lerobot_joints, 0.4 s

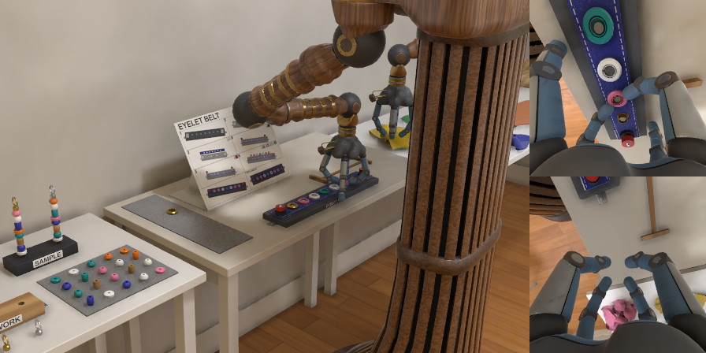R joints 107 90 -122 137 65 -69 103, 317 -497 146, 0 0 -100, 37 -93 0, 42, tips 0 -31 179, 31 1 179, 0 31 179, -31 0 179. L joints -1 57 -104 102 54 -85 -44, 350 -210 27, 0 0 -100, 89 45 0, 30, tips 0 25 161, 117 0 177, 1 -24 161, -116 0 177. Torso joints 481. Base. Camera -725 1727 942, 55 -75 -38, -81 -59 1
{"right_j1.pos": 106.8, "right_j2.pos": 90.1, "right_j3.pos": -122.3, "right_j4.pos": 137.1, "right_j5.pos": 64.9, "right_j6.pos": -68.7, "right_j7.pos": 103.4, "right_grip.pos": 21, "right_thumb_x.pos": 0.0, "right_thumb_y.pos": -30.5, "right_thumb_z.pos": 178.5, "right_index_x.pos": 30.6, "right_index_y.pos": 0.5, "right_index_z.pos": 178.6, "right_middle_x.pos": 0.1, "right_middle_y.pos": 30.7, "right_middle_z.pos": 178.6, "right_ring_x.pos": -30.5, "right_ring_y.pos": 0.1, "right_ring_z.pos": 179.0, "left_j1.pos": -1.4, "left_j2.pos": 56.9, "left_j3.pos": -103.5, "left_j4.pos": 102.1, "left_j5.pos": 54.5, "left_j6.pos": -85.4, "left_j7.pos": -44.5, "left_grip.pos": 15, "left_thumb_x.pos": 0.0, "left_thumb_y.pos": 25.0, "left_thumb_z.pos": 160.9, "left_index_x.pos": 116.8, "left_index_y.pos": 0.0, "left_index_z.pos": 176.8, "left_middle_x.pos": 0.8, "left_middle_y.pos": -24.2, "left_middle_z.pos": 160.9, "left_ring_x.pos": -116.1, "left_ring_y.pos": 0.1, "left_ring_z.pos": 176.5, "t1.pos": 480.5, "forward.pos": 0.0, "left.pos": 0.0, "turn_left.pos": 0.0}

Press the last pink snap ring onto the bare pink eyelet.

{"right_j1.pos": 106.9, "right_j2.pos": 90.3, "right_j3.pos": -122.2, "right_j4.pos": 137.3, "right_j5.pos": 65.0, "right_j6.pos": -68.7, "right_j7.pos": 103.5, "right_grip.pos": 21, "right_thumb_x.pos": 0.0, "right_thumb_y.pos": -29.8, "right_thumb_z.pos": 178.5, "right_index_x.pos": 31.5, "right_index_y.pos": 1.0, "right_index_z.pos": 179.0, "right_middle_x.pos": 0.2, "right_middle_y.pos": 30.8, "right_middle_z.pos": 178.6, "right_ring_x.pos": -30.1, "right_ring_y.pos": 0.2, "right_ring_z.pos": 178.9, "left_j1.pos": -1.0, "left_j2.pos": 57.0, "left_j3.pos": -103.4, "left_j4.pos": 102.7, "left_j5.pos": 54.7, "left_j6.pos": -85.5, "left_j7.pos": -44.5, "left_grip.pos": 7, "left_thumb_x.pos": 0.0, "left_thumb_y.pos": 4.9, "left_thumb_z.pos": 147.2, "left_index_x.pos": 116.4, "left_index_y.pos": 0.0, "left_index_z.pos": 177.0, "left_middle_x.pos": -0.2, "left_middle_y.pos": 4.9, "left_middle_z.pos": 139.0, "left_ring_x.pos": -116.4, "left_ring_y.pos": 0.1, "left_ring_z.pos": 176.2, "t1.pos": 479.7, "forward.pos": 0.1, "left.pos": 0.0, "turn_left.pos": 0.0}
